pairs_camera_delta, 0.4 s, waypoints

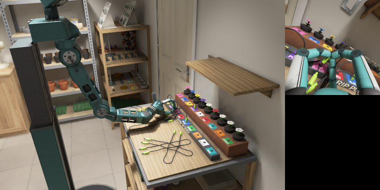R 210 50 1494, 94 -26 22, 30 36 -88, 2, tips 0 -14 137, 4 2 136, -8 5 136. Base. Camera 808, -5 -90 -43

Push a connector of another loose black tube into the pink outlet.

position x=+8 y=+23 z=+10 rotation rx=+0.6 ry=+1.7 rz=+0.9 grip=-2 thumb thumb_x=+0 thumb_y=+7 thumb_z=-5 index index_x=-9 index_y=-5 index_z=-7 middle middle_x=+10 middle_y=-6 middle_z=-7 | base forward=+0 left=+0 turn_left=+0.0
